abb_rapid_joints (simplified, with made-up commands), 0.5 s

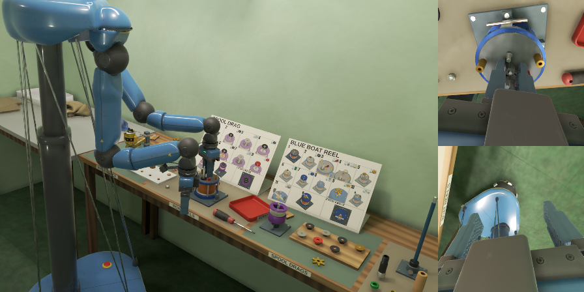R joints 35 -9 121 0 -112 -14, 316 -383 130, 0 0 -100, -36 -93 0, 94. L joints -39 32 64 0 -96 53, 500 -127 116, 0 0 -100, 24 -97 0, 20. Torso joints 749. Base. Camera -90 -1574 862, 37 85 -36, 93 -37 8
T_ROB_R: MoveAbsJ [35.3,-8.9,120.9,-0.1,-112.0,-14.1], v10, fine, tool0;
T_ROB_R: g_MoveTo 94.0;
T_ROB_L: MoveAbsJ [-39.3,31.7,64.2,-0.1,-95.9,53.2], v10, fine, tool0;
T_ROB_L: g_MoveTo 19.8;
Set_torso [748.9];
Set_base [0.0,0.0,0.0];

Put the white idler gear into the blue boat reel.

T_ROB_L: MoveAbsJ [-39.3,31.9,69.3,-0.1,-101.0,53.2], v50, fine, tool0;
T_ROB_L: g_MoveTo 18.0;
